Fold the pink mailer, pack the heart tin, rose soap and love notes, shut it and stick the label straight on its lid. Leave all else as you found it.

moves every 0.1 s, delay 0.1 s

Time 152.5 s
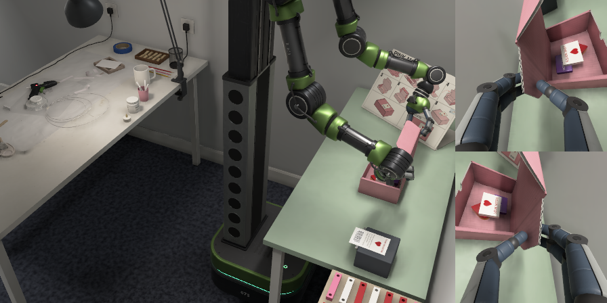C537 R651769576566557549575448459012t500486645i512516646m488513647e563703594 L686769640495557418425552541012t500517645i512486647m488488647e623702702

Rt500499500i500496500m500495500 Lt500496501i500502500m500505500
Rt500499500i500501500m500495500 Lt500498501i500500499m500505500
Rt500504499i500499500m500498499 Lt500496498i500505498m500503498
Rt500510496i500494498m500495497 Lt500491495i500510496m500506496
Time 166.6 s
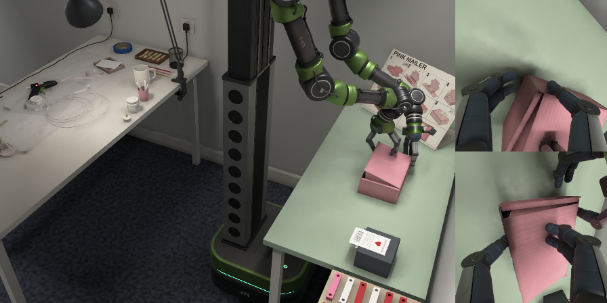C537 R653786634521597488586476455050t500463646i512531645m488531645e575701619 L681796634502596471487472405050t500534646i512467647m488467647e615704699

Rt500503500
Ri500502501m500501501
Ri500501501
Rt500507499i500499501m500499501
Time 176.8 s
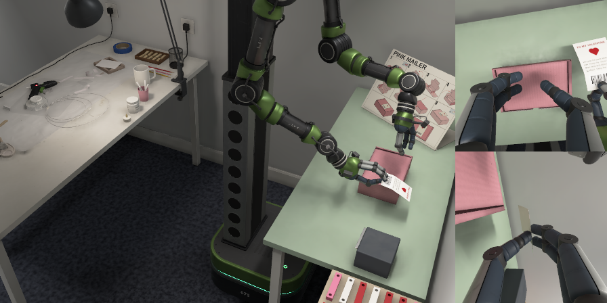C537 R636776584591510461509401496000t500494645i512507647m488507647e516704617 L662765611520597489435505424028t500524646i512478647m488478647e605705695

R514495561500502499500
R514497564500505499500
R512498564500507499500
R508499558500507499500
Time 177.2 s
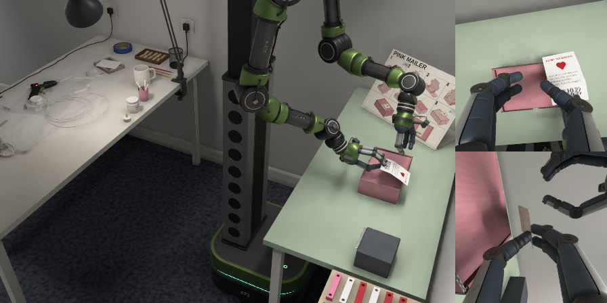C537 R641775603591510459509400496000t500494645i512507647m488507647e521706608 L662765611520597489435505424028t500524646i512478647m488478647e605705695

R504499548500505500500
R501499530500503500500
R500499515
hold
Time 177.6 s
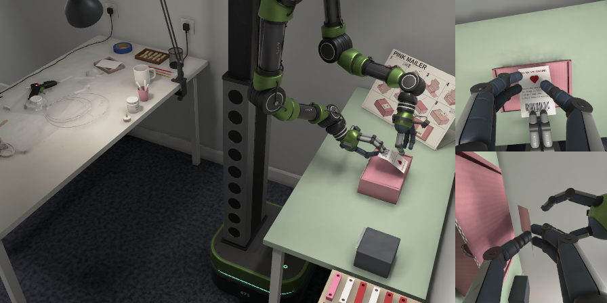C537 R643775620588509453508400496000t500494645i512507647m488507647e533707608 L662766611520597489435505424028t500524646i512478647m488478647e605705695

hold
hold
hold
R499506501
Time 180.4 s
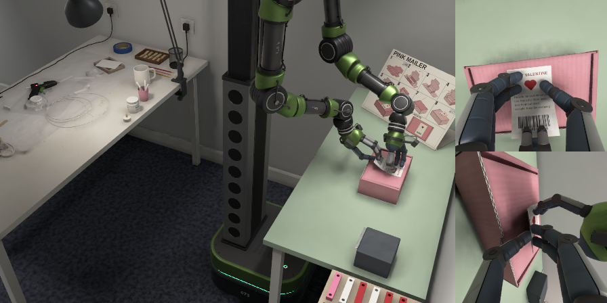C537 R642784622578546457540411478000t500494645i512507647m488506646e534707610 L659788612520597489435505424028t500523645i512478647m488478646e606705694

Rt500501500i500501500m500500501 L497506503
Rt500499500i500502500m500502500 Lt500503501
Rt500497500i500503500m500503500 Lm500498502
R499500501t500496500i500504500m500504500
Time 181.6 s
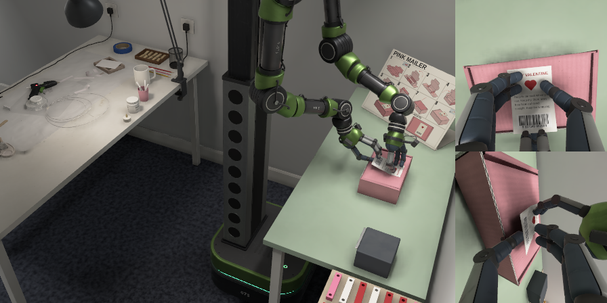C537 R641784623578545457540411478017t500480646i512514647m488514647e534707609 L659788612520597489435505424028t500523645i512478647m488478646e606705694

R495499502t500504499
Rt500504499 Lt500504502
Rt500504499
hold
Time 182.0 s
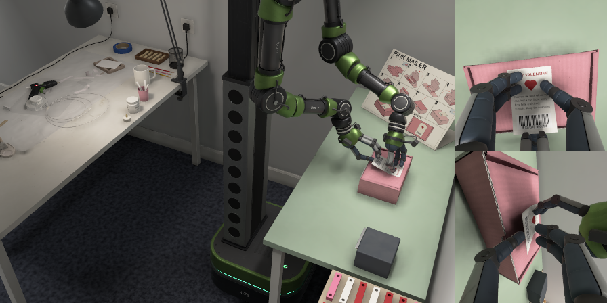C537 R640784623578545457540411478015t500482646i512514647m488514647e533707609 L659788612520597489435505424028t500523645i512478647m488478646e606705694

Rt500503499 Lm500496502
Lt500505501
R497500501
Rt500502499
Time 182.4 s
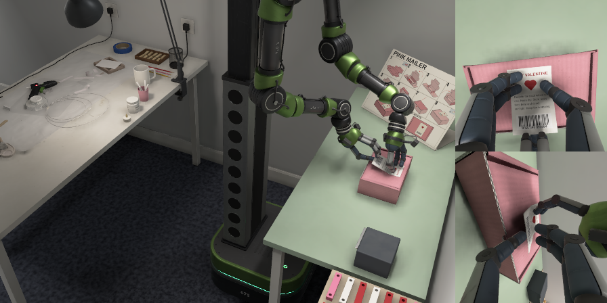C537 R640784623578545457540411478013t500484646i512514647m488514647e533707609 L659788612520597489435504424028t500523646i512478647m488478646e606705694

R497500501
R496499502
Rt500499500
Lm500495502
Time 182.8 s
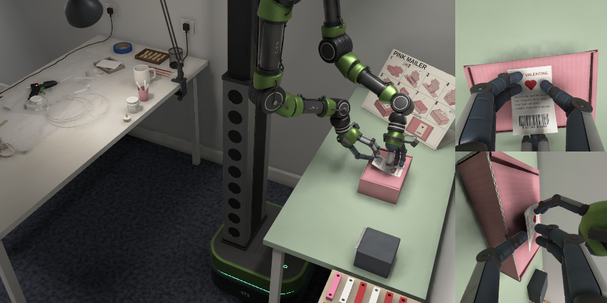C537 R639784624578546457540411478011t500486645i512514647m488514647e533707609 L659788612520597489435505424028t500523645i512478647m488478646e606705694

hold
Lt500505501
hold
hold
Lm500494502
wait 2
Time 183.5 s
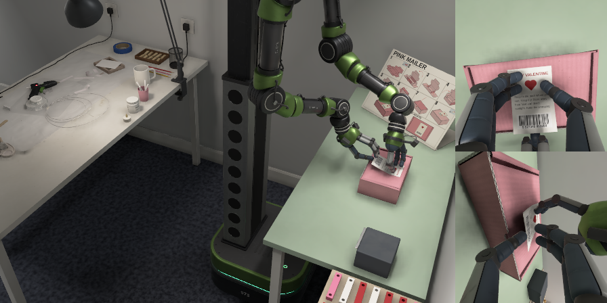C537 R639784624578546457540411478013t500485645i512514647m488514647e532707609 L659788612520597489435505424028t500523645i512478647m488478646e606705694

R501501499 Lt500506502
hold
hold
R500500500 Lm500494503
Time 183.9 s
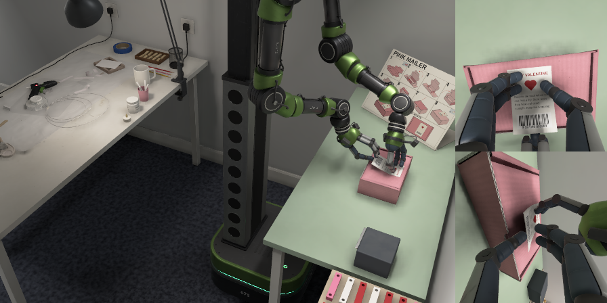C537 R639784624578546457540411478013t500485645i512514647m488514647e533707609 L659788612520597489435505424028t500523645i512478647m488478646e606705694

hold
Lm500493503
R494499503
R484498508
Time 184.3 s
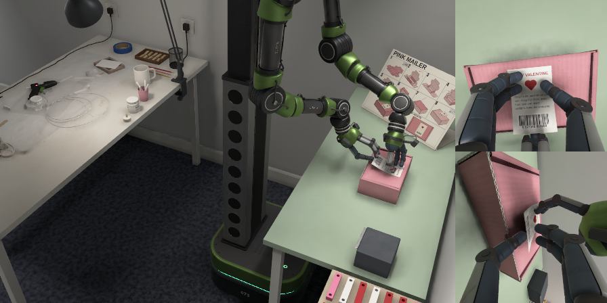C537 R639784624578546457540411478013t500485645i512514647m488514647e533707609 L659788612520597489435504424028t500524646i512478647m488478647e606705694

R475503513
R469511515500499500500
R472522513 L499506502
R481531508 L499505502m500492502
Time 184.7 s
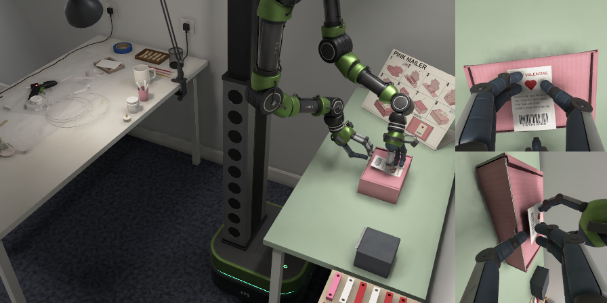C537 R634784627578546457540411478013t500485645i512514647m488514647e530707606 L659788612520597489435505424028t500524646i512478647m488478647e606705694

R493535503 L494504505
R504532499 L487504509
R507524497 L479505513
R505513498 L475505515
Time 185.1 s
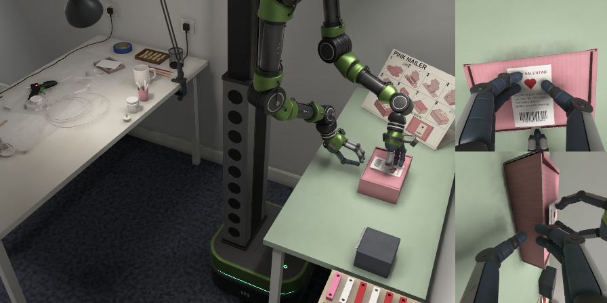C537 R628796629578545458540411478013t500485645i512514647m488514647e533707607 L658787613520597489435504424032t500526646i512478647m488475647e605706695

L472506517t500502500m500498501
L471506517t500501500m500500501
L472505516t500499500m500501501
L473505515t500495499i500502500m500504499
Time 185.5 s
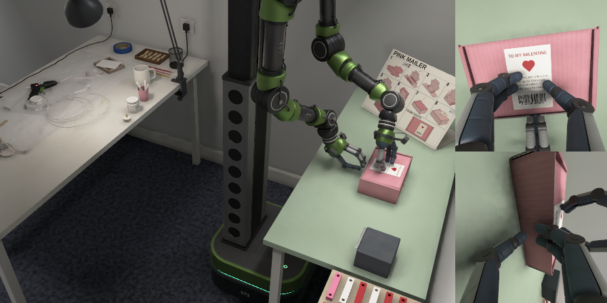C537 R630799628578546458540411478013t500485645i512514647m488514647e535707609 L650788617520597489435505424036t500528646i512478647m488472648e599707702

L478505513t500491498i500505499m500508498
L485505509t500489496i500507498m500510497
Lt500494498i500503499m500507499
Lt500499500i500499500m500503500
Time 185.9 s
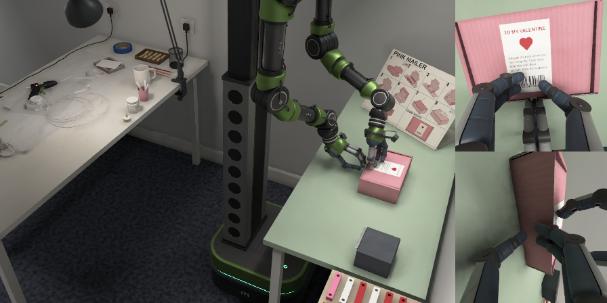C537 R630799628578546458540411478013t500485645i512514647m488514647e535707609 L643788621520597489435505424022t500519644i512482646m488478646e594708707

Lt500507502i500494501m500498501
Lm500497502
Lm500496502
Lt500505501
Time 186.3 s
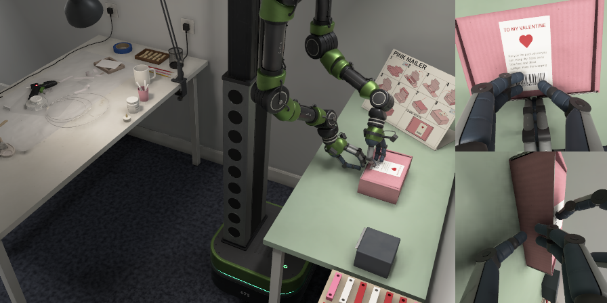C537 R630799628578546458540411478013t500485645i512514647m488514647e535707609 L643788621520597489435505424024t500520644i512479646m488479645e594708707

R494497502t500491501i500509500m500509500 L498496502t500513501i500491500m500487502
R484492505t500483501i500517500m500517500 L498484502t500523500i500484500m500477501
R473486504t500478500i500522500m500522500 L502471506t500523500m500476500
R464480498 L509460514t500508500i500492500m500490499
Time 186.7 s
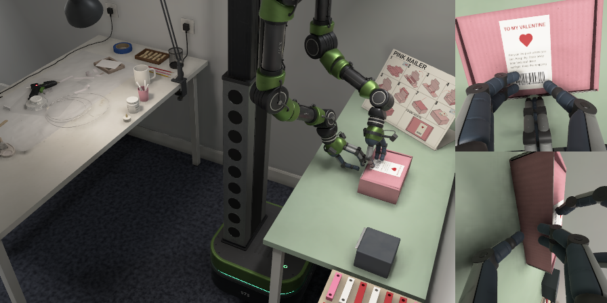C537 R628798629578546458540411478028t500477646i512522647m488522647e534707608 L642787622520597489435505424047t500533645i512470646m488468647e594708708

R461476489 L515457523t500498500m500501499
R461474482 L520457530m500505500
R465474479 L521461531
R470477480 L520468529t500498500
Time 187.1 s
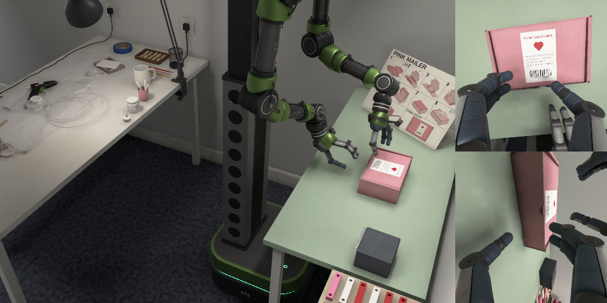C537 R616791627578546458541411478059t500461645i512537647m488537647e524705598 L647773628520597489435504424062t500541645i512463646m488460646e591708712

R478482484 L515477521m500501500
R487490491 L509487512
hold
hold
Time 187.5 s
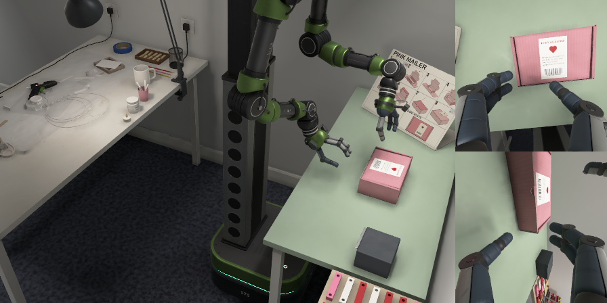C537 R608784621578546458541411478060t500461645i512538647m488538647e515701589 L652764636520597489435504424059t500539645i512463646m488462647e589708713

hold
hold
hold
hold
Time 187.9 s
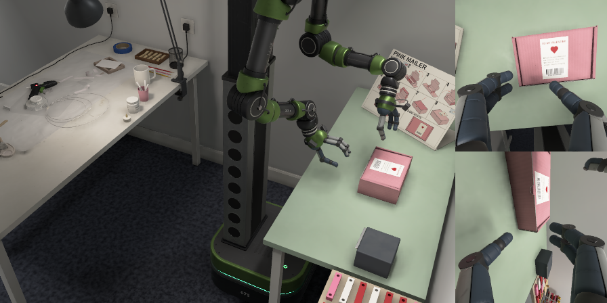C537 R607784621578546458540411478060t500461645i512538647m488538647e515701589 L653764636520597489435504424059t500539645i512463646m488462647e589708713

R499500501
hold
hold
hold
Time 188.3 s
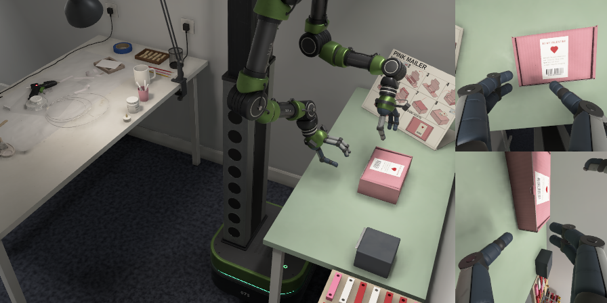C537 R607784621578546458540411478060t500461645i512538647m488538647e516701589 L653764636520597489435505424059t500539645i512463646m488462647e589708713

done
